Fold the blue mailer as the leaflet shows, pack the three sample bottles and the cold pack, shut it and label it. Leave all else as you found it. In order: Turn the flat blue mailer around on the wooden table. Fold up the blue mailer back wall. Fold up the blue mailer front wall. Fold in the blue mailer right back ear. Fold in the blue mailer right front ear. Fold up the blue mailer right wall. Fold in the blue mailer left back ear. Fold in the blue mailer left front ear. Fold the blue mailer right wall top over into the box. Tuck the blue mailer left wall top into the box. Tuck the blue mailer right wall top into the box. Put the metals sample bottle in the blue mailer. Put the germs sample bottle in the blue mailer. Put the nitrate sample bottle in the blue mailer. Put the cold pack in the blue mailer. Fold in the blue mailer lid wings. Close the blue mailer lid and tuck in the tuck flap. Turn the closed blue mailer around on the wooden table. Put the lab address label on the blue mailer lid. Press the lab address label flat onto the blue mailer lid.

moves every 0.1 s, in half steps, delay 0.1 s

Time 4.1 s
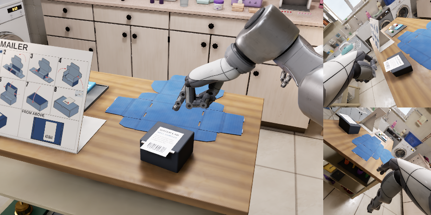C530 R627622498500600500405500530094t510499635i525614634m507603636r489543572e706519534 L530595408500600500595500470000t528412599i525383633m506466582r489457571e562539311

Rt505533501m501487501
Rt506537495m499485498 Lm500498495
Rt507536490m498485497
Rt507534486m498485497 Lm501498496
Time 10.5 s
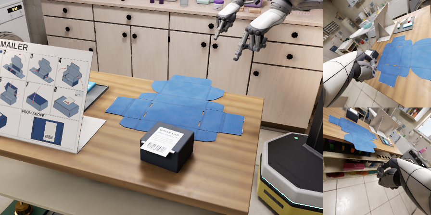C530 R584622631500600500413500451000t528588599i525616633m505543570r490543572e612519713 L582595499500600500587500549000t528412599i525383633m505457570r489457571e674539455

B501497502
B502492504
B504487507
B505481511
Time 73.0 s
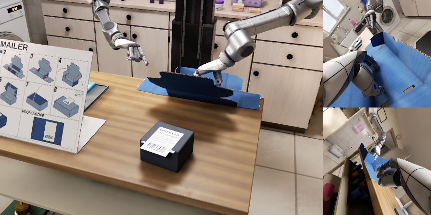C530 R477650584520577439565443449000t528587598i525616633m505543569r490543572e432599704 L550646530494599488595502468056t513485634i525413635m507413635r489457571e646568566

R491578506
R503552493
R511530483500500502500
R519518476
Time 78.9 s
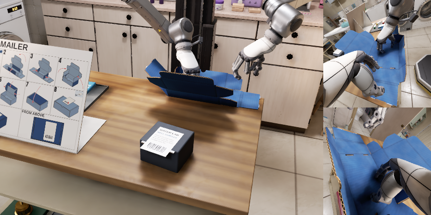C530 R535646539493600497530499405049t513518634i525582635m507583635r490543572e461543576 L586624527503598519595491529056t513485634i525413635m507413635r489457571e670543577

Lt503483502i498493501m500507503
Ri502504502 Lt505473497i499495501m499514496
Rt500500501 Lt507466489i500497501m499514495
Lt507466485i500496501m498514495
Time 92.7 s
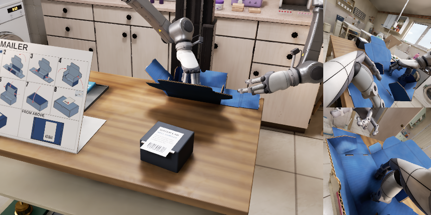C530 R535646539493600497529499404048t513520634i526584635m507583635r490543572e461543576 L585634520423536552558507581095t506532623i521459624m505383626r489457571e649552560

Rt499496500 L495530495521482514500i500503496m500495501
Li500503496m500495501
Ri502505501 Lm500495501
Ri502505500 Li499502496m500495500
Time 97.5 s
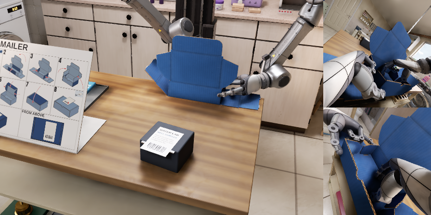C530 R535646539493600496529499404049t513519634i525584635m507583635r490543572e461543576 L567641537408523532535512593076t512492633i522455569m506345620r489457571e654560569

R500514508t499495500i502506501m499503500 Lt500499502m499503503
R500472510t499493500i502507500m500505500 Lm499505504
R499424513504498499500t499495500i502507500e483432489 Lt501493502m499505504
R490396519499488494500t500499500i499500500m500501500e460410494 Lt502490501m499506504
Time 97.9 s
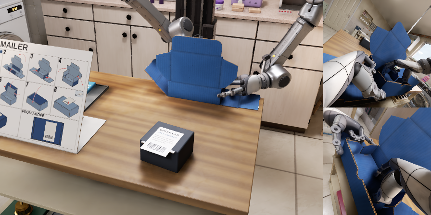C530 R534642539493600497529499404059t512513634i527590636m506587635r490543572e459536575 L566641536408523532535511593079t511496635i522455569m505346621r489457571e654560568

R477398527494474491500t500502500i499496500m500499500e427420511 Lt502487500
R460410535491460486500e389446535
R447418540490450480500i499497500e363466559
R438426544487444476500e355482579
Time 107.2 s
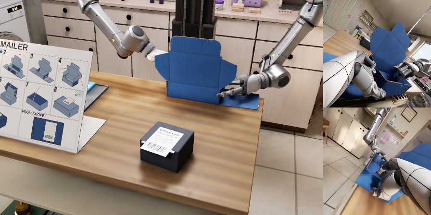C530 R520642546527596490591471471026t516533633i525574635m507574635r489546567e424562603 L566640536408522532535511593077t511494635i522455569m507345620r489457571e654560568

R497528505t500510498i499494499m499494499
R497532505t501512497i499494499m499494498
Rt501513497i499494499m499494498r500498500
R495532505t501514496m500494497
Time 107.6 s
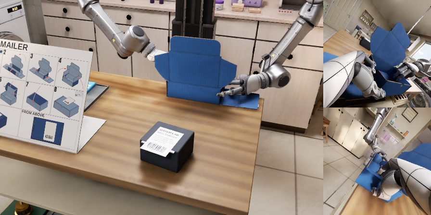C530 R520642546526596490592472471022t516533633i525571635m506571635r489547565e424562603 L566640537408522532535511593077t511493635i522455569m507345620r489457571e654560568

Rt501515496i499494499m500494498
Rt501516495i499494498m500494498
Rt501516495i499494498m500493498r500498500
Rt501517495i499493498
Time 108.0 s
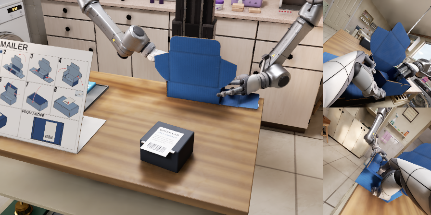C530 R520643546526596489592472472019t516534633i525570635m507569634r489548565e424561602 L566640537408522532535511593077t511493635i522455569m507345620r489457571e654560568

Rt501518494m500493497
R497530505t501519494i499493498
Rt502520493m499493497
Rt502521493i499492498r501498500
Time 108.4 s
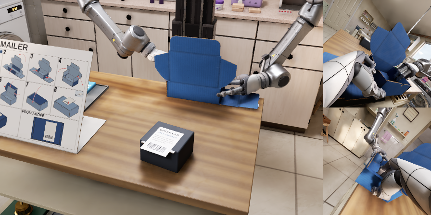C530 R520643546525596489592472472018t516534633i525569634m507568634r488549564e424561602 L566640537408522532535511593077t511493635i522455569m507345620r489457571e654560568

Rt501515495i500495498m499495498r500499500
R497524505t500504499i500499500m500499500r500500501
R497518505t500499500i500501500m501501500
R499512504i500501500m501501500
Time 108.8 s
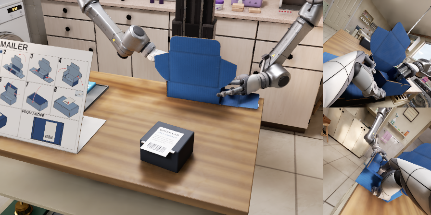C530 R520643546526596489592472472019t516534633i525569635m507569634r488550565e424561602 L566641537408522532535511593077t511494635i522455569m507345620r489457571e654560568

R499506504t500499500
R501500504t500499500i499500500m500500499
R504496501t500499500i499500500m500500499r500499500
R506492501
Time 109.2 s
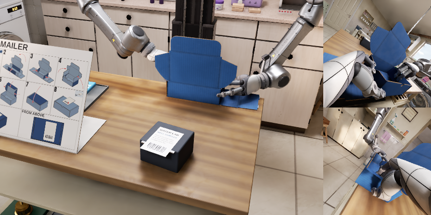C530 R520642546527596491591472470024t516532633i525572635m507572634r488549565e424561602 L566641536408523532535511593077t511494635i522455569m507346621r489457571e655560568

R506492501
R504496501i500499499
hold
R500500502t501504499
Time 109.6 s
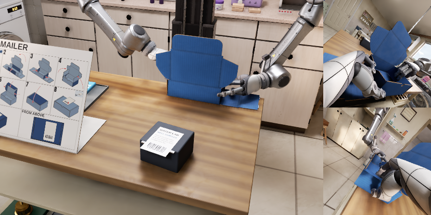C530 R521641546527596491591471470027t515529633i524572635m507572634r488549565e424560602 L566641536408523532535511593077t511494635i522455569m508346621r489457571e655560568

hold
Rt501505499
Rt500502500i501503501m499501501r500498502
R498502502t501512497i501497499m499496499r501495505
R496502503t502525492i499490497m499489496r501496501
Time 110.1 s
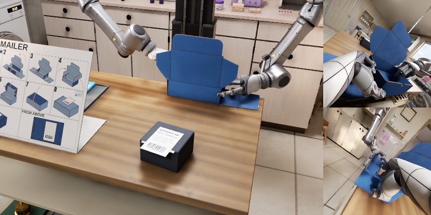C530 R521641546527596491591471470028t515529634i525573635m507573635r488547567e424560602 L566641536408523532535511593077t511494635i522455569m508346621r489457571e655560568

R496502503t504534487i498484495m499484493r500499498
R497502505t503531488i499488497m500487495
R497502505t502530488i499491498m500489497r500501497
R496502503t502529487i499491498
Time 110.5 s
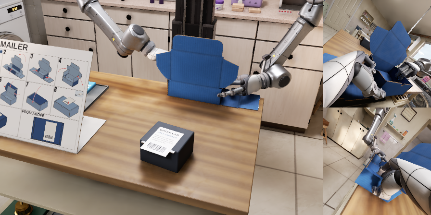C530 R520641546527596491591472470010t517537632i524564633m507564632r488546566e423560602 L567641536408523532535511593078t511494635i522455569m507346621r489457571e655559568

R496502503t502530487i499490497m499489496r500501497
R495502503t502530487i499488496m499487495r500501497
R496502503t502530487
R498502502t502531487i498486496m499485494r500500498
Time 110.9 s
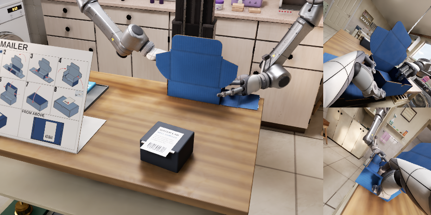C530 R519641546527596491591471470009t517539633i525564634m507564633r489547562e423561603 L566641536408523532535511593077t511494635i522455569m508346621r489457571e655560568

Rt502531486r500499498
Rt501531485i498486495
Rt501531485
Rt501531485
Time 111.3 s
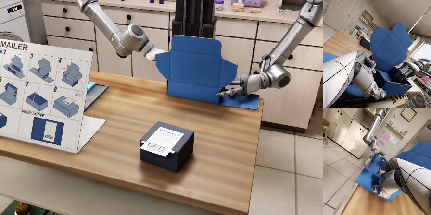C530 R519641546528596491591471470009t517539633i525564634m506564634r489546560e423561603 L566641536408523532535511593078t511494635i522455569m508346621r489457571e655560568

Rt501531485
Rt501531485
Rt501531485
Rt501531485
Rt500531485
Rt500531485
Rt500531485
R498500502t500531485
Rt500531485
R498500502t500531485
Rt499531485
Rt499531485
R498502502t499529486i498488495
R498506502t498526489i498489496m500488495
R499510504t497524490i498490497m500489495
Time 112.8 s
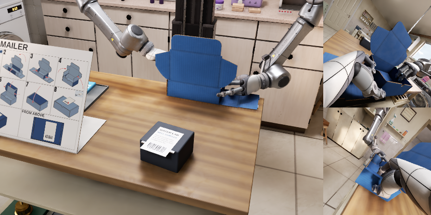C530 R519642546528596491591471470009t517539633i525564634m507564634r489546560e423561603 L566641536408523532535511593078t511494635i522455569m508346621r489457571e654560568

R501512504500502500500t497522491i498491497m499490496
R501514504t496521491i499491497
R501518506t496520492i499492497m499491496
R501522506t496520492
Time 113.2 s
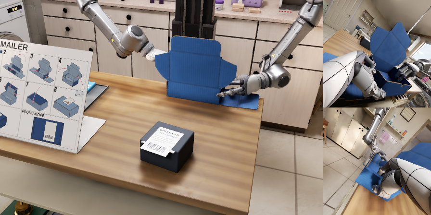C530 R519642546528596490591471469009t517539633i525564634m507564634r489547560e423562604 L566641537408523532535511593078t511494635i522455569m507346621r489457571e654560568

R501526506t502520492
R502532508t502520493m499491497
R502536508t502520493
R502540508t502519493
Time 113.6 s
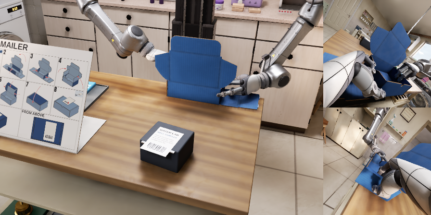C530 R519642546528596489591470470009t517539633i525564634m506564634r489547560e423562604 L566641537408523532535511593077t511494635i522455569m507346621r489457571e654560568

R504540507504502501500t502519493
Rt502519493
Rt502519493
R502540508506500499500t502519493
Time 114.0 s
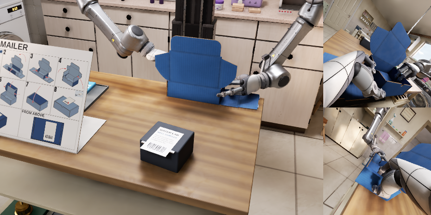C530 R519642546527596488591471469009t517539633i525564634m506564634r489547560e423562604 L566641537408523532535511593078t511494635i522455569m507346621r489457571e654560568

Rt502519493
Rt502519493
R504538507t501513496i499495499m500494498
R504528507t500504499i500498500m500498500r500500501
R504520507t500499500i500501500m500501500
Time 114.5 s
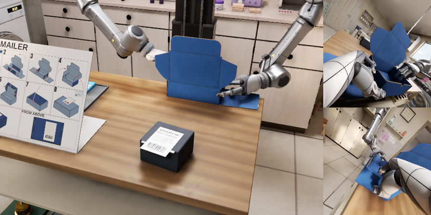C530 R519642546527595488590470469010t517539633i525564635m506564634r489547560e422562604 L566641537408523532535511593078t511494635i522455569m507346621r489457571e654560568

R504510507
R504504507504500501500t500499500
R507502507500500508500i500501500m500501500
R509502504495502517500t500498500i500502500m500502500r500500499
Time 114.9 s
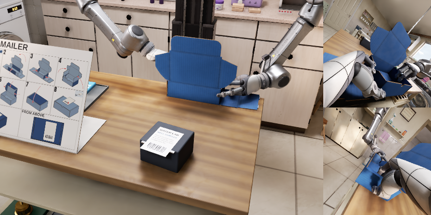C530 R519642547526596489591472469014t516536633i525566635m506566635r489547560e423560602 L566641536408523532535511593078t511495635i522455569m507346621r489457571e655560568

R509502502492502520500i500502499m500502499r500500499
R509500502492502520500t500499499i500502499
R506500501492502520500
R504502501492502520500
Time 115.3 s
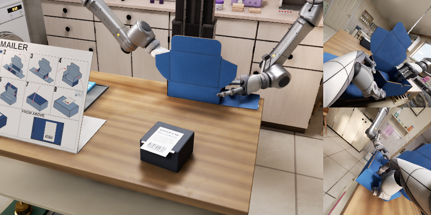C530 R520642546511598483593484468020t516533633i525569634m506569634r489547560e428547592 L566641536408523532535511593078t511495635i522455569m508346621r489457571e655560568

Rt500499501i500504501m500502501r500496512
R500500500t500504500i500501501m500500501r500496510
Rt501510498i500497500m500496499r500499505
Rt501514497i499494499m500493498r500500497
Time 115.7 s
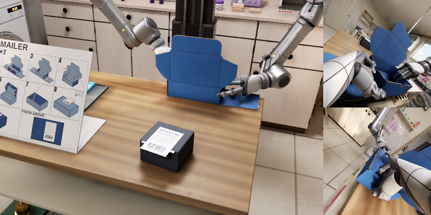C530 R521642546504598481594490468022t516533634i525572635m506570635r489543569e431543589 L566641536408523532535511593078t511495635i522455569m508346621r489457571e655560568

Rt500509497i499497499m500496498r500500497
Rt501516495i499494498m500493497r500500497
R501502504t502526489i499490497m499488495r500501497
R499502504t503530487i499488496m499487494r500501497
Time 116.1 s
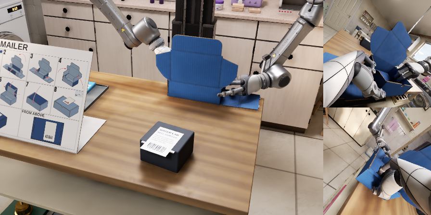C530 R520642546504598481594490468012t517538633i525566633m507565633r489544565e431543589 L567641536408523532535511593078t511495635i522455569m508346621r489457571e655559568

R499500504t502528487i499490497m499488495r500501497
R498500502t502527488
R500500502500500500500t502528488i499492498m500489496r500501498
R500500502t501528487i499491497m500488495
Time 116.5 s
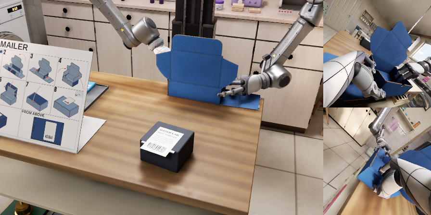C530 R519643546504598481594490468004t517542632i525562633m506562633r489545562e431543589 L567641536408523532535511593078t511495635i522455569m508346621r489457571e655559568

Rt501528487i499489496m500486494r500501499
Rt501528487
Rt501528487
Rt501529486
Rt501529486
Rt501529486
Rt501529486
Rt501529486
Rt500529486
Rt500529486i498490497
R502502502505500497500t500529486
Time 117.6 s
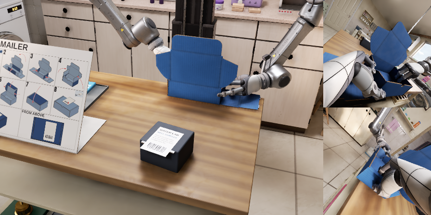C530 R519642546504598481594490468004t517542632i526562633m507562633r489546560e431543589 L567641536408523532535511593078t511495635i522455569m508346621r489457571e655559568

R500504500517498494500t500529486
R499506496527498490500t500529486
R499508496531498490500t500529486i498490496
R497512496525498491500t500530485i498491496m499488494
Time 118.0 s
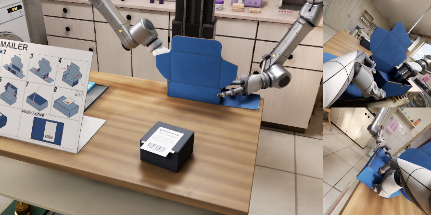C530 R520642546509599495594490468004t517541633i525561634m507561633r489547559e431544589 L567641536408523532535511593078t511495635i522455569m507346621r489457571e655559568

R498518498515500495500t500531485m499489495
R496522501t504532485i498490496
R496526501t504532485m499490495
R496530501t504532485
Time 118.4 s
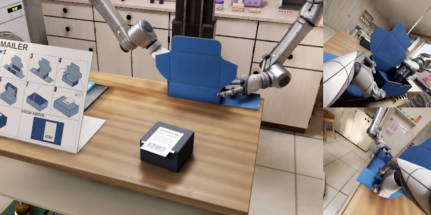C530 R520642546510599500595490469004t517540633i525560633m507559633r489547558e432544588 L567640537408523532535511593078t511494635i522455569m507346621r489457571e654559568

R496534501t504532484
R496536501t504532485
Rt504532485
Rt504533485
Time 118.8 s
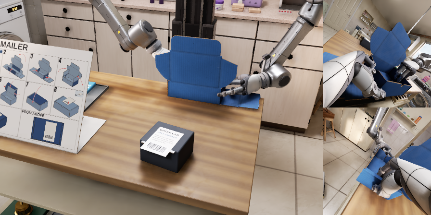C530 R520642546510600500595491469004t517539633i525559633m507559633r489547558e432544588 L567640537408523532535511593078t511494635i522455569m507346621r489457571e654560568

Rt504533485
Rt504533484
Rt504533484
Rt504533484
Rt503529487i499493497m499492496
R496536501513502493500t503526489i499495498m499493497
R496536499515502493500t502524490i499496498m499494497
R494538499515504495500t502523491m500495498e506544511
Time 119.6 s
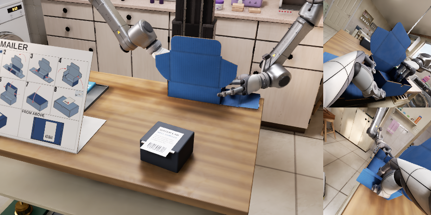C530 R520642546511599501595490469004t517538634i524559633m506559633r489546557e433544588 L567640537408523532535511593078t511494635i522455569m507346621r489457571e654560568

R494540499517504494500t502522492i499497499m500496498e506544511
R494540499517502492500t502522492
R493540497517502492500t502522492i500498499
Rt502522492m500497498
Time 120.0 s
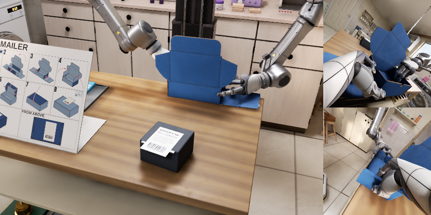C530 R520642546512599504595490470005t516537634i524559633m506558632r489546557e433546588 L567640537408523532535511593077t511494635i522455569m507346621r489457571e654560568

Rt502521492
Rt502521492
Rt502521492
R492540500t502521492
Rt502521492
R494536501513504493500t502521492
R496526503508504490500t502521493
R497516505501504485500t502521493i500498499m499497499
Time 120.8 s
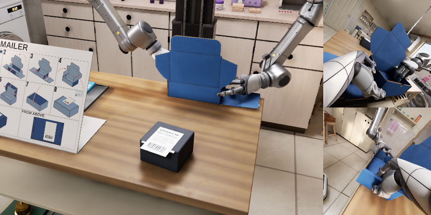C530 R520642546513599503595489469006t516537634i524559633m507559632r489546558e432546589 L567640537408523532535511593078t511494635i522455569m507346621r489457571e655560568

R495510507494504481500t502521493
R495506507490504480500t502520492
R498506509488506480500t502520492i499498499
R497508507490506484500t502519493
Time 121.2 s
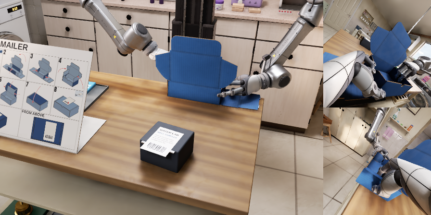C530 R520642546523597493592476469006t517538634i525560633m506560633r489547561e424557599 L567641536408523532535511593078t511494635i522455569m507346621r489457571e655559568

R499512506496502491500t502519493
R501518504t502519493i500497499m500495497
R501522504t501519493
R501528504502502498500t502519493
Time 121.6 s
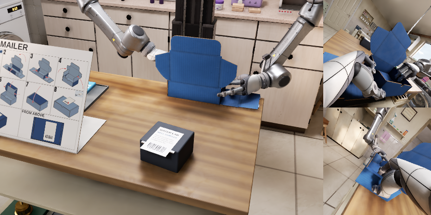C530 R520642546526596490591472470006t517539634i525561633m506560633r489548561e423561603 L567640536408523532535511593078t511494635i522455569m507346621r489457571e655559568

R501534504t502519493m500496498
R501536504t502519493
Rt502519493
Rt502519493
Rt502519493
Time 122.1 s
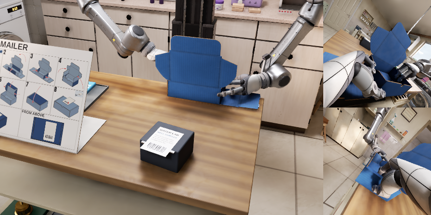C530 R520642546526596488591471470005t517539633i525560633m506560633r489548561e423562603 L567640536408523532535511593078t511494635i522455569m507346621r489457571e654559568

Rt502519493
Rt502519493
Rt502519493
R501532504t503527488i499493497m500492495 L498502500498500500500
R501524504t504532485i498490496m499489494
R501516504t504532485
R503506504t504532485
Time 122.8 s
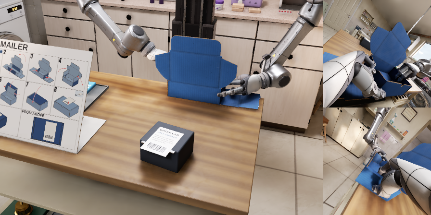C530 R520642546526596489591472470005t517539633i525560633m506560633r489548561e423561603 L567641536408523532535511593078t511494635i522455569m507346621r489457571e655559568

R503502504t504532485 L498502502
Rt504532485
R501502504t504532484
Rt504532484
Rt504532485
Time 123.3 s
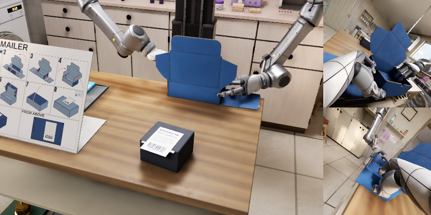C530 R520642547526596490591472469005t517539633i524560633m505560633r489547562e423561603 L567640536408523532536511593078t511494635i522455569m507346621r489457571e655559568

Rt504532485
Rt504532485
Rt504532485
Rt504532485
R502504502t504532485
R502510502t504532485
R502516502t504532485
R502522502t504532484
R502528502t504532485
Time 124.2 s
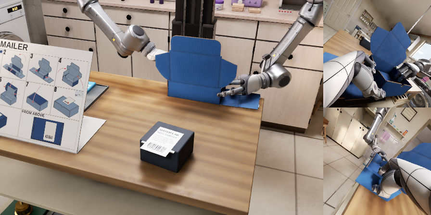C530 R520642547526596490591472470004t517539633i524560633m505560633r489548561e423561603 L567640536408523532536511593078t511494635i522455569m507346621r489457571e655559568

R502534502t504532485
R502538502t504532485
Rt504532485
Rt504532485
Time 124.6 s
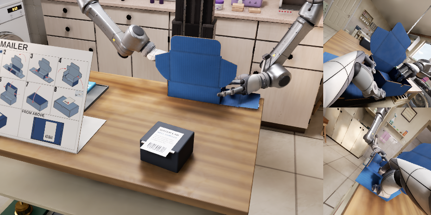C530 R520642547526596488591471470004t517539633i524560633m505560633r489548561e423562603 L567640537408523532536511593077t511494635i522455569m507346621r489457571e654559568

Rt504532485
Rt504532485
Rt504532485
Rt504532485
R502534502t502519493i499495498m500494497r500499500
R502524502t500502500i500499500m500499500r500500501
R502514502t500499500i500501500m500501500
R502506502
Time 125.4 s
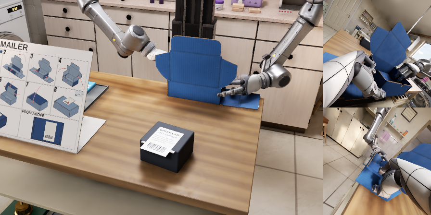C530 R520642547526596489591472470007t516538634i525561634m505560634r489548561e423561603 L567641537408523532535511593078t511494635i522455569m507346621r489457571e655560568

R502500502t500500499i500501499m500501499
Ri500501500
Rt500498499i500504500m500504500
Rt499494500i501508502m500508502r500497504
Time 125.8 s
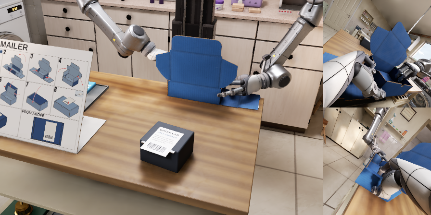C530 R520642547527596490591471469011t516535633i525562633m505562633r489548562e423561603 L567641536408523532535511593078t511494635i522455569m507346621r489457571e655559568

Rt499493501i501508502m501508502r500498505
R498502502t499496501r501496507
Rm501503501r500498505
Rt500501500r500499506
